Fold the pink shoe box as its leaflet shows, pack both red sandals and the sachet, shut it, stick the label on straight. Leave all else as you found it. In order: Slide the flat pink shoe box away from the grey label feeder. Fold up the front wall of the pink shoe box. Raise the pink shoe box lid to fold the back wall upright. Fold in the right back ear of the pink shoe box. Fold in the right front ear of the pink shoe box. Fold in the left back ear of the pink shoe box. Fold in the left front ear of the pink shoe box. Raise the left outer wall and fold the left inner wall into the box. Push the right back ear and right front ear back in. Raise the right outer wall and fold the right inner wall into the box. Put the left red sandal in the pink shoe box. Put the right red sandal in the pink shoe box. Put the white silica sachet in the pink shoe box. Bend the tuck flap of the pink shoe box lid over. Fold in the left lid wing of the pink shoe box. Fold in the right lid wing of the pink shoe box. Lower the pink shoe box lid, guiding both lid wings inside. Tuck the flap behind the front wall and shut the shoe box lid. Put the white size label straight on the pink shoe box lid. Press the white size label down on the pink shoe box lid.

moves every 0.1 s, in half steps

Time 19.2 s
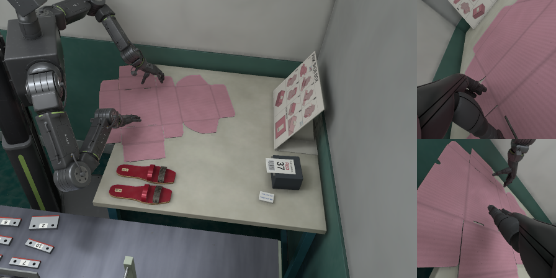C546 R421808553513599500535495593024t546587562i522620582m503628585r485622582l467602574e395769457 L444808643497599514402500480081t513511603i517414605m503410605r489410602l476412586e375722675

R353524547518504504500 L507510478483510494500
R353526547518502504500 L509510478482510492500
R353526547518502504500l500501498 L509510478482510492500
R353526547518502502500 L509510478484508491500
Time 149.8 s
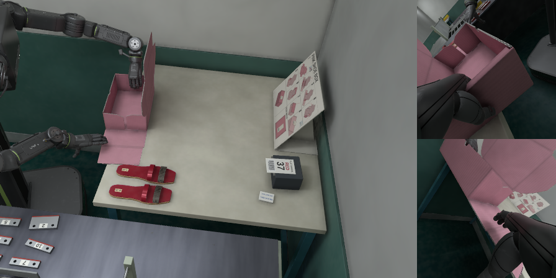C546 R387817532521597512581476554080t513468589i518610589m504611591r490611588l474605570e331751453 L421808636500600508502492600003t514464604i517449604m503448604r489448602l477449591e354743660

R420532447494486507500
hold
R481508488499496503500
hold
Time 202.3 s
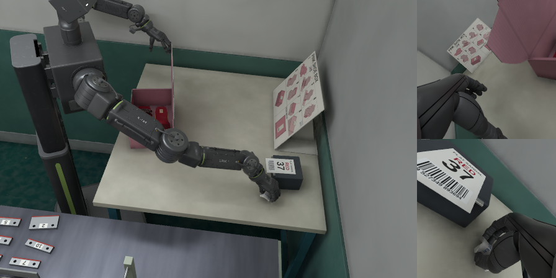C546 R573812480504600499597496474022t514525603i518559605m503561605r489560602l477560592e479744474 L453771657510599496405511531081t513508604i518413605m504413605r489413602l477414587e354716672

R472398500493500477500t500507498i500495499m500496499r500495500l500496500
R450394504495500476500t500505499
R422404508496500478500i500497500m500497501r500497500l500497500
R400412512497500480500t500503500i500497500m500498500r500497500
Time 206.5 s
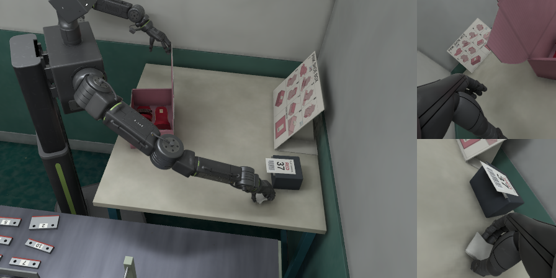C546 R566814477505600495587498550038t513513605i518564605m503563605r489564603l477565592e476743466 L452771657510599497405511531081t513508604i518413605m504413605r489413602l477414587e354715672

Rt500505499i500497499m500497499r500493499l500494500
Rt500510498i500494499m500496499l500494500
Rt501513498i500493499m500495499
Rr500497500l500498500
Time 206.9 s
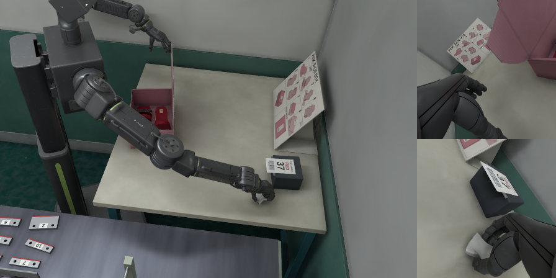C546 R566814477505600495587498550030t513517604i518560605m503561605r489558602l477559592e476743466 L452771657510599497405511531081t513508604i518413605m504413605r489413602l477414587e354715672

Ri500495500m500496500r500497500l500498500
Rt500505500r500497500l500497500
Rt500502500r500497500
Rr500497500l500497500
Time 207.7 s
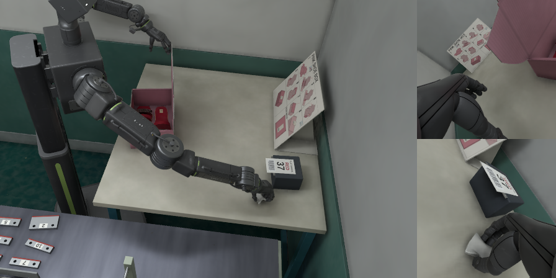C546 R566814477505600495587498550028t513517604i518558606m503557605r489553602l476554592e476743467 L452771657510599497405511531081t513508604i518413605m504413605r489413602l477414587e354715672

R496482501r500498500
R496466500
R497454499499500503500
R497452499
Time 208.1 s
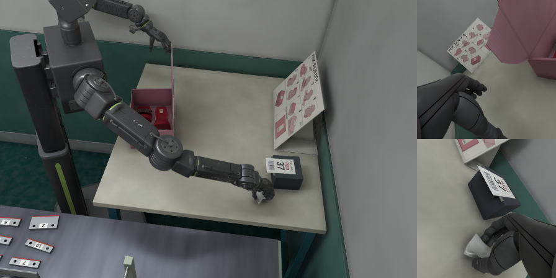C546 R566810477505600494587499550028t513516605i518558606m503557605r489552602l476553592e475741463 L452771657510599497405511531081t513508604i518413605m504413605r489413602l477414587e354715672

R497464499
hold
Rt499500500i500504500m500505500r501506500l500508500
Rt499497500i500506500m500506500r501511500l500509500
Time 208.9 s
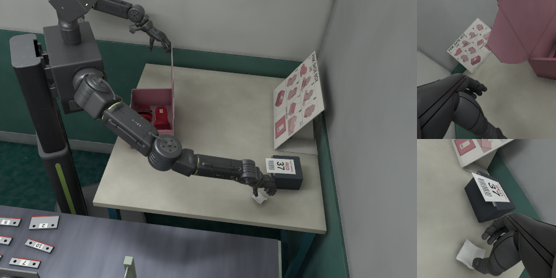C546 R566806477504600494587500550033t512516604i518562605m503562605r489563602l477564592e475738461 L452771657510599497405511531081t513508604i518413605m504413605r489413602l477414587e354715672

R496504500502496499500t500491500i500509500m500509500r500509500l500510500
R496510500503494501500t500487500i500513500m500513500r500513500l500512499
R495512498504492500500
R495514498504492500500l500504499
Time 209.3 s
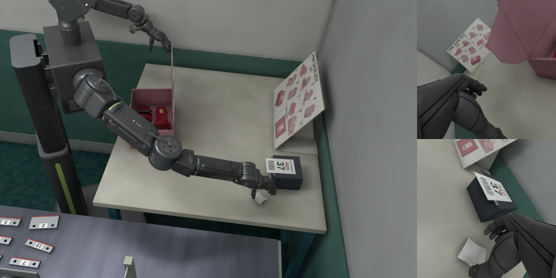C546 R565808476503600496585499552058t512504604i518575605m503575605r489575602l477576591e475740462 L452771657510599497405511531081t513508604i518413605m504413605r489413602l477414587e354715672

R495516498504492500500
R495520498
R495522498503496501500
R496524500
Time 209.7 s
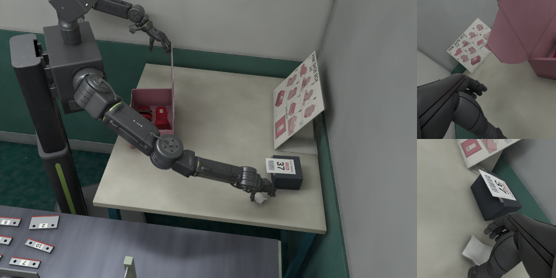C546 R565811476503600498584499555060t512503604i518576605m503576605r489576602l477578591e476742465 L452771657510599497405511531081t513508604i518413605m504413605r489413602l477414587e354715672

R497524499
R498524501
hold
hold
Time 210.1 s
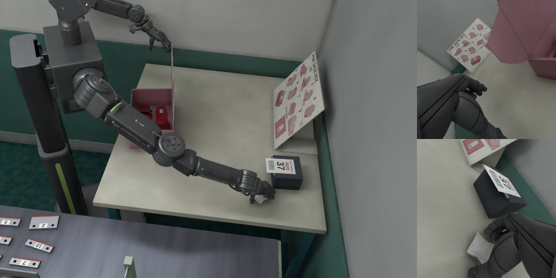C546 R565814476503600498583499555060t512503604i518576605m503576605r489576602l477578591e477744470 L452771657510599497405511531081t513508604i518413605m504413605r489413602l477414587e354715672

hold
hold
hold
Rt500505500i500495500m500495500r500496500l500496501
Rt500511500i500490500m500490500r500490500l500490501
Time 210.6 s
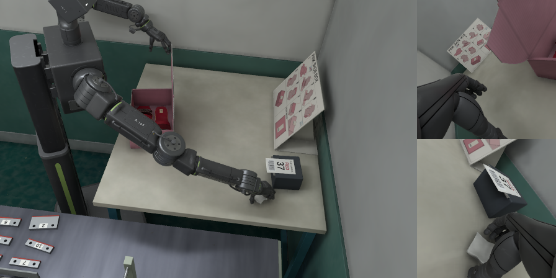C546 R565815476503600498583499555057t512504604i518573605m503573605r489574602l477575592e477744471 L452771657510599497405511531081t513508604i518413605m504413605r489413602l477414587e354715672

Rt500513500i500488500m500488500r500488500l500488500
Rt500512500i500488500m500488500r500488500l500489500
Rt500511500i500488500m500488500r500488500l500489500
Rt500510500i500488500m500488500r500488500l500489500
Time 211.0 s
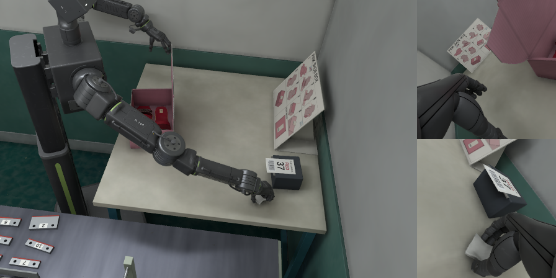C546 R565814476503600498583499555033t512513605i518559606m503559606r489558602l477559592e477744470 L452771657510599497405511531081t513508604i518413605m504413605r489413602l477414587e354715672

Rt501511500i500494500m500494500r500494500l500495500
Rt501503499i499493499m501494499r500495500l500496500
Rt501507499i499494499r500493500l500494500
Rt501512498i499492498m500495499l500493500
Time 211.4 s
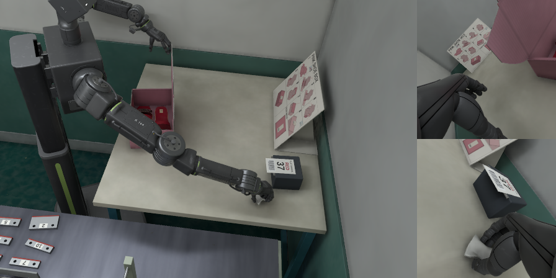C546 R565814476503600498583499555026t512515605i518554606m504553606r489550603l476551592e477744471 L452771657510599497405511531081t513508604i518413605m504413605r489413602l477414587e354716672

Rt501516497i500491497m500496498
R496502500m500496499r501497499
Rt501513497i500493498l500499500
hold
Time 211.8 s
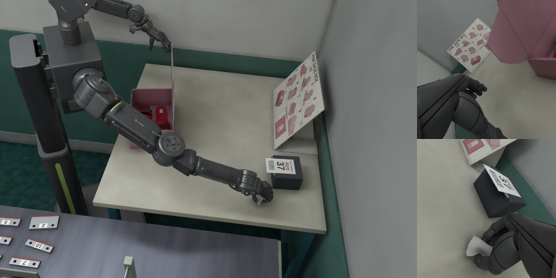C546 R565815476503600498583499555016t512521604i518550604m503551605r490547602l476548592e477744470 L452771657510599497405511531081t513508604i518413605m504413605r489413602l477414587e354715672

Rm500497499r500498500l500499500
Rt501511498i499494499l500498500
Rm500496499r500498500
Rt501511498i500493498r500498500
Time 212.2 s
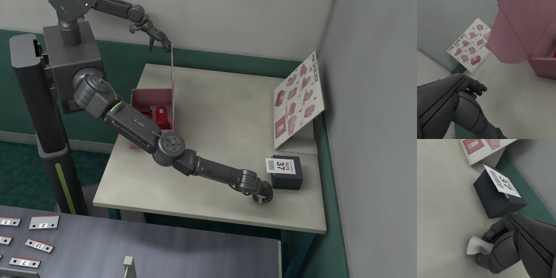C546 R565814477503600498583499555011t512525603i517548605m503548604r490545602l476546592e477744470 L452771657510599497405511531081t513508604i518413605m504413605r489413602l477414587e354715672

Rt501510498i500493498m500496499r500498500l501498500
Rt501508498r500497500
Rt500497502i500508502m500505501r500506500l500503500
Rl500505500
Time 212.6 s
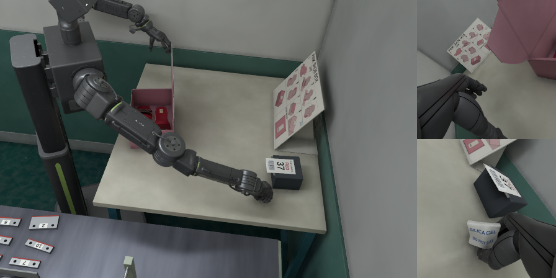C546 R565815476503600498583499555003t513531603i517546604m503549604r490546602l477546592e477744470 L452771657510599497405511531081t513508604i518413605m504413605r489413602l477414587e354715672

Ri500511502r500505499
R497500499t499497502i500508502r500504500l500505500
Rt499497501i500506501l500504500
hold
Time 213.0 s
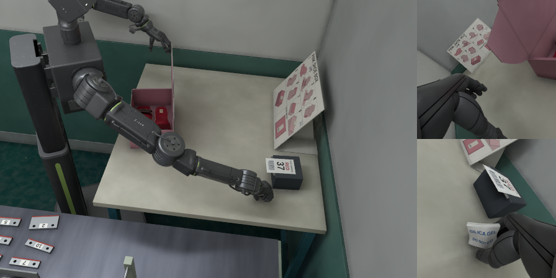C546 R565814476503600498583499555011t513529604i517554606m503551605r490551602l477552592e477744470 L452771657510599497405511531081t513508604i518413605m504413605r489413602l477414587e354715672

R497500499t499497501
Ri500501501
Rt499497501
R497500499i500499500
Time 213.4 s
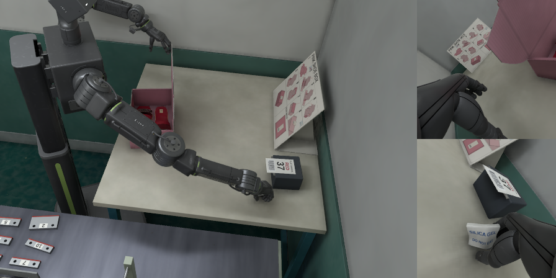C546 R565814476503600498583499555013t512527605i517555606m503551605r490552602l477553592e477744470 L452771657510599497405511531081t513508604i518413605m504413605r489413602l477414587e354715672

Rt500493500i500503499m500504500r500504500l500504500
Rt500488499i501507499m500507500r500508500l500508500
Rt500487499i500505499
Rt500490499i500502500m500504500
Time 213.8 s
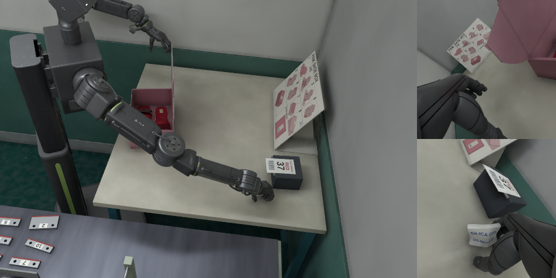C546 R565814476503600498583499555029t512517604i518560605m503558605r490559602l477560592e477744470 L452771657510599497405511531081t513508604i518413605m504413605r489413602l477414587e354715672

R496498500t500494500i500499500
Ri500501500
Rt501507500i500499500m500499500r500495500l500495500
R497498499t501514498i500496499m500497499
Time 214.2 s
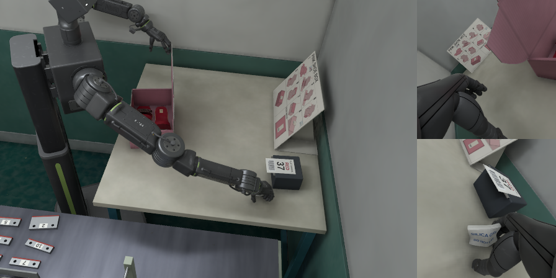C546 R565814476503600498583499555029t513517604i518559605m503558605r490557602l477558592e477744469 L452771657510599497405511531081t513508604i518413605m504413605r489413602l477414587e354715672

Rt501516498i500494499
Rm500497499r500498500
Rt500495502i500503501m500502501r500504500l500505500
Rm500505501r500503500l500504500
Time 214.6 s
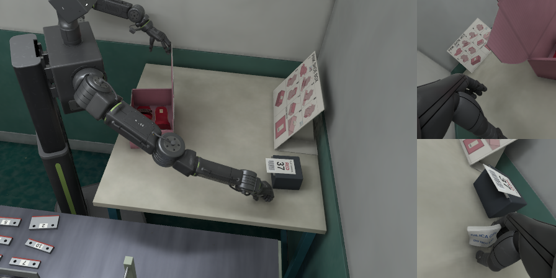C546 R565814476503600498583499555019t513525604i518557605m503557605r490556602l477559592e477744469 L452771657510599497405511531081t513508604i518413605m504413605r489413602l477414587e354715672

Rr501505501l500504500
Rm500505501r501505501l501505500
Rm500505501r500505501
Rm500505501r500505501l501504500
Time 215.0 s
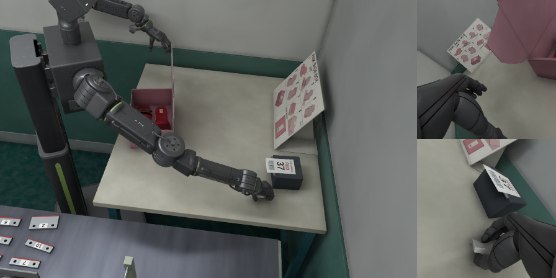C546 R565814476503600498583499555027t513522605i518559605m503564606r490562603l477564592e477744469 L452771657510599497405511531081t513508604i518413605m504413605r489413602l477414587e354715672

Rm500505501r500505501l501503500
Rm500504500r500505500l501503500
Rm500504500l501503500
Rm501504500r500504500
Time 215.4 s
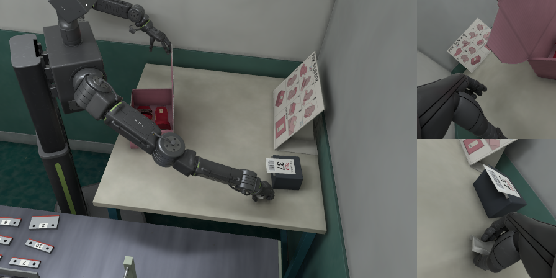C546 R565814476503600498583499555030t513521605i518559605m503569606r490568604l479568592e477744469 L452771657510599497405511531081t513508604i518413605m504413605r489413602l477414587e354715672

Rm500504500r500504500l500503500
Rm500504500r500504500
Rm500504500r500503499l500502500
Rm500504500r500503499l500503500
Rm500504499r500503499
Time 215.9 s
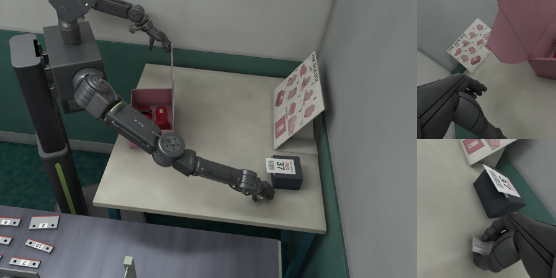C546 R565814476503600498583499555033t513521605i518559605m504574606r490573603l478572592e477744470 L452771657510599497405511531081t513508604i518413605m504413605r489413602l477414587e354715672

Rm500503499r499504499l499504499
Rt500498500i500498500m500503499r499504499l499505499
Rt501508499r500504499
Rt501509499i500498500r500503500l499504499
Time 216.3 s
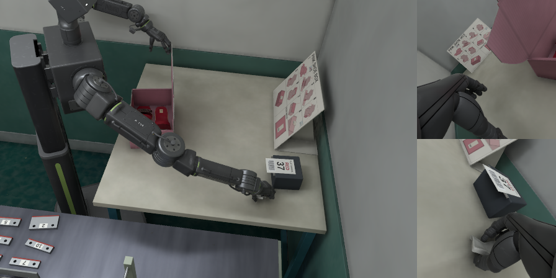C546 R565814476503600498583499555033t513522605i518558605m503578605r489578602l477577591e477744470 L452771657510599497405511531081t513508604i518413605m504413605r489413602l477414587e354715672

Ri500498500
Ri500498500
Ri500498500
Ri500498500
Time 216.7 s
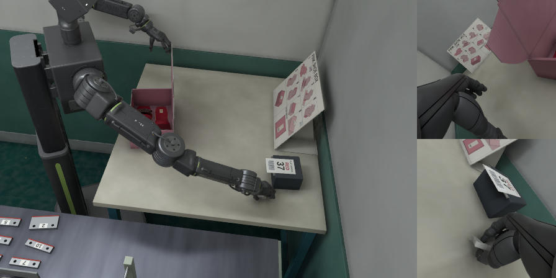C546 R565814476503600498583499555025t514530604i518556606m503579605r490579602l477579590e477744469 L452771657510599497405511531081t513508604i518413605m504413605r489413602l477414587e354715672

Ri501497500
hold
hold
Ri499497500
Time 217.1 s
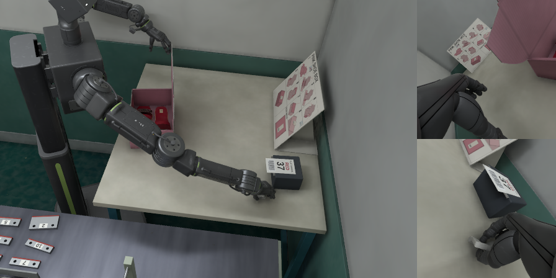C546 R565814476503600498583499555024t514530604i519554606m503579605r490579602l476580590e477744469 L452771657510599497405511531081t513508604i518413605m504413605r489413602l477414587e354715672

R498496501
R497492499i499496499
R497490499i499497499
R496486500i500500499
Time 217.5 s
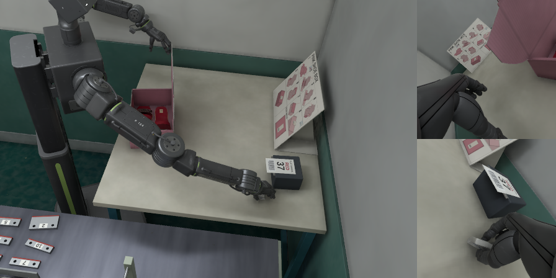C546 R565814476503600498583499555022t514530604i517550605m503579605r490579602l476580590e477743469 L452771657510599497405511531081t513508604i518413605m504413605r489413602l477414587e354715672

R496488501i500502500
hold
hold
hold
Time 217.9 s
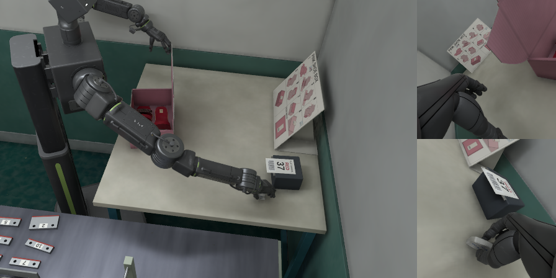C546 R565812476503600498583499555023t514530604i517552605m503579605r490579602l476580590e476743467 L452771657510599497405511531081t513508604i518413605m504413605r489413602l477414587e354715672

hold
Rt500506499i501497500
hold
Rt500506499
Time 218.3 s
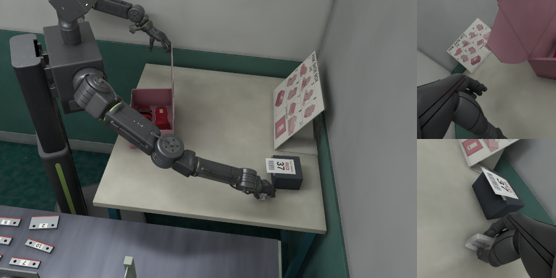C546 R565812476503600498583499555018t514533603i518551605m503579605r490579602l476580590e476743467 L452771657510599497405511531081t513508604i518413605m504413605r489413602l477414587e354715672

Rt500503500i500498500
hold
hold
Rt500501500i499497500
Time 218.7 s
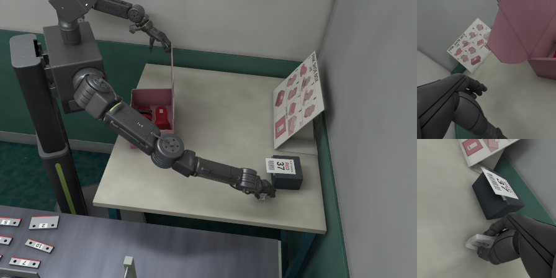C546 R565812476503600498583499555017t514535604i518551606m503579605r490579602l476580590e476743467 L452771657510599497405511531081t513508604i518413605m504413605r489413602l477414587e354715672

hold
Ri499496499
Ri500495498
Ri500495498
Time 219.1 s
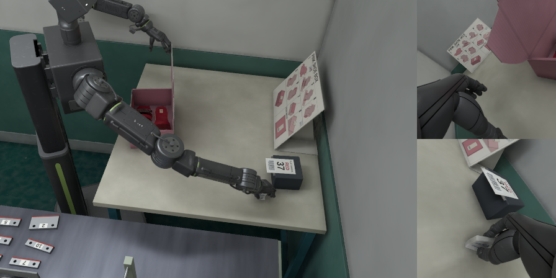C546 R565812476503600498583499555017t514534604i518549606m503579605r490579602l476580590e476743467 L452771657510599497405511531081t513508604i518413605m504413605r489413602l477414587e354715672

hold
hold
Rt501506498i500495498
hold
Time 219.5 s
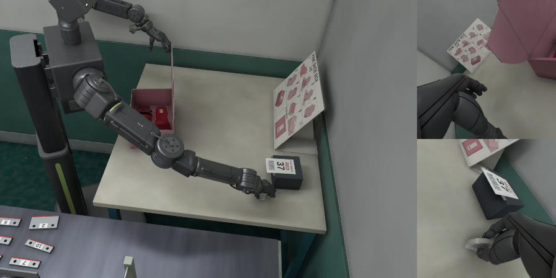C546 R565812476503600498583499555017t514533604i518548605m503579605r490579602l476580590e476743467 L452771657510599497405511531081t513508604i518413605m504413605r489413602l477414587e354715672

hold
Ri499495498
hold
hold
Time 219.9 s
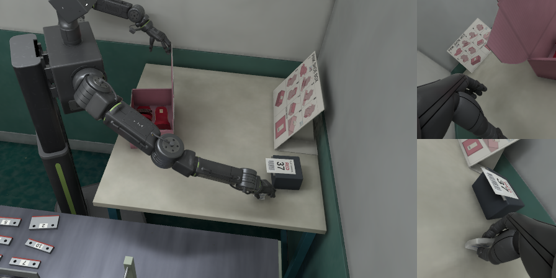C546 R565812476503600498583499555016t514534604i518548605m503579605r490579602l476580590e476743467 L452771657510599497405511531081t513508604i518413605m504413605r489413602l477414587e354715672

hold
hold
hold
R497480499
R497464499
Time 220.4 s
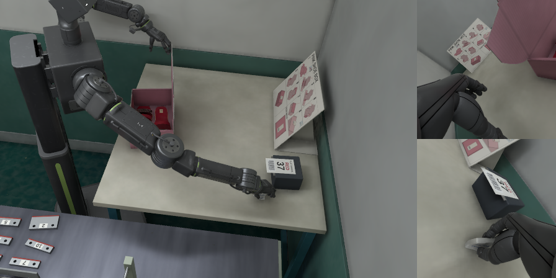C546 R565812476503600498583499555016t514534604i518548605m503579605r490579602l476580590e476743467 L452771657510599497405511531081t513508604i518413605m504413605r489413602l477414587e354715672

R497448499498500501500
R496446501
R496460501
R496476501
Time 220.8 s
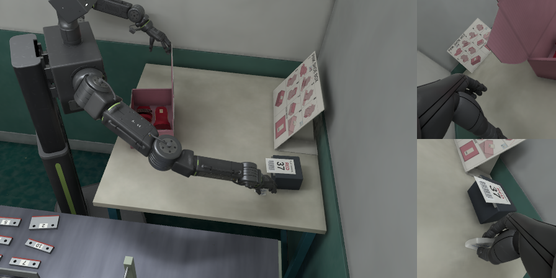C546 R565805476503600497583499555016t514534604i518548605m503579605r490579602l476580590e475739462 L452771657510599497405511531081t513508604i518413605m504413605r489413602l477414587e354715672

hold
hold
hold
R493488505 L513492501492488495500t500496500i500502500m500504500r500504500l500502501
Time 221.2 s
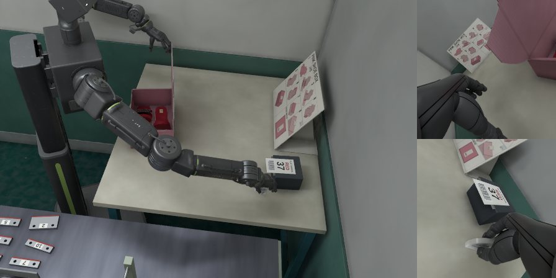C546 R565804476502600497583500555016t514534604i518548605m503579605r490579602l476580590e474738461 L453771657510599496405511531081t513507604i518413605m504413605r489413602l477414587e354715672

R488478509501500502500 L527484505484474491500t500494500i500508500m500506500r500506500l500504502
R483470513 L541478506478464487500t500495500i500505500m500506500r500506500
R479468512 L545476506475458486500t500495500i500505500m500506500r500505500
R480466514 L546476504475458484500i500502500m500502500l500503502
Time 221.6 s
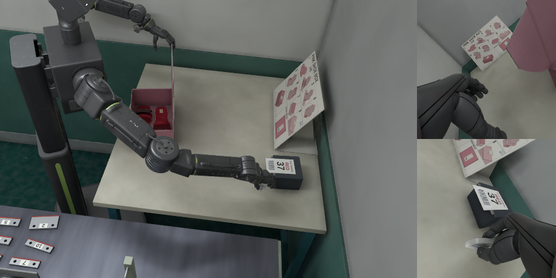C546 R562800478502600497583500555016t514534604i518548605m503579605r490579602l476580590e473736457 L459768658517598488402519511067t513500604i518421605m504421605r490421602l477418589e355716673

R479466512498500501500 L548476503473458485500t500488501i500506501m500504501
R480466514 L548476503473458485500t500496500i500502500m500502500l500501501
R478468515 L547476506475458484500t500502500m500501500l500501500
R480468514 L547476506475456484500l500499500
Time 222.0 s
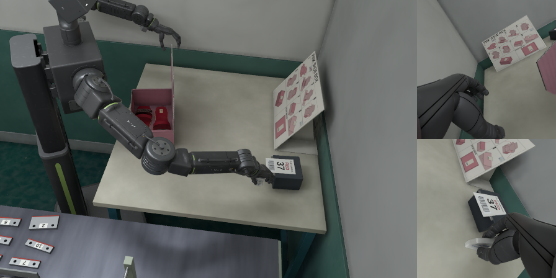C546 R560795480502600496583501555016t514534604i518548605m503579605r490579602l476580590e470733453 L467764658529594480405526486061t513497605i518424605m504423605r490421602l477421590e358717673

R478468517 L547476506475456484500i500499500
R481468518501498502500 L546476504473456485500l500501500
R482468520501496502500 L548476503472456483500l500501500
R484468521501494502500 L546476504474456482500
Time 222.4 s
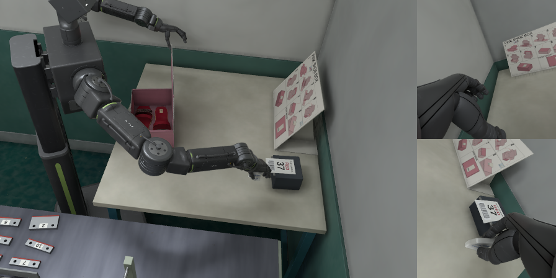C546 R557790483501600496583501556016t514534604i518548605m503579605r490579602l476580590e469730450 L475760659542587475413530460063t513499605i518423606m504423605r490421602l477422590e362719674

R484470525500494500500 L548476503475456484500l500499500
R486470526500492500500 L546476504475458484500
R487472528500490500500 L548476503473458485500
R488472530500488500500 L546478504473456485500
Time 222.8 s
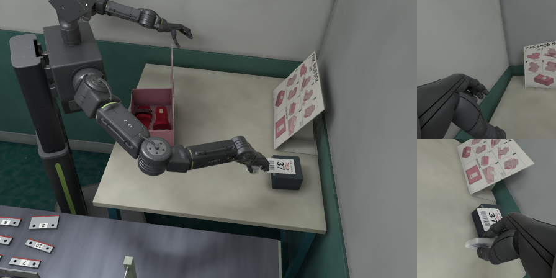C546 R555785487501600496580502559016t514534604i518548605m503579605r490579602l476580590e468729448 L484756659554580474428529438063t513499605i518423606m504423605r490421602l477421590e368723674

R489474532502488499500e505488502 L546478504473456485500
R489474534502488499500 L546478504475456484500
R490476536502486499500 L548476503475456484500
R488476537500486500500 L548476501475456484500e565528491
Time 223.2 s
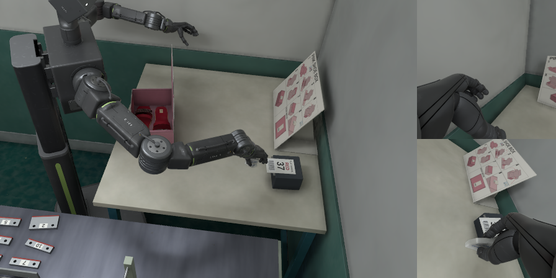C546 R554782493502600497576501565016t514534604i518548605m503579605r490579602l476580590e469727449 L492753660566572478447524419063t513499605i518423606m504423605r490421602l477421590e376728673

R491476538500486500500 L548476501475458484500e568528487
R491474538502486499500 L548476501475458484500e569528485
R491474538502484499500 L548478501475458484500e572528481
R490474536502484499500 L548478501475456484500e577526477
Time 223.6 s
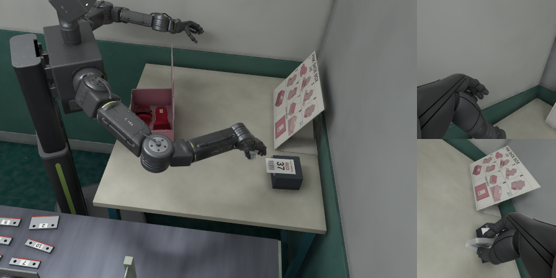C546 R553778498502600497571500571016t514534604i518548605m503579605r489579602l476580590e470727450 L500749661576563485469515406063t513499605i518423606m504423605r490421602l477421590e387732671

R489476534502486499500 L545478500475458486500
R492482524500490500500 L532482501483470489500
L517490500489482493500
R497494508
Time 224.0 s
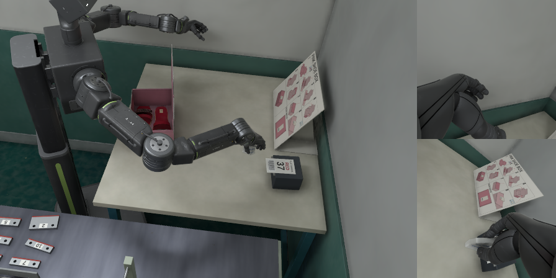C546 R552776502502600498567500574016t514534604i518548605m503579605r489579602l476580590e471726451 L505747661581558492485507401063t513499605i518423606m504423605r490421602l477421590e396735668

hold
hold
hold
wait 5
B498501499
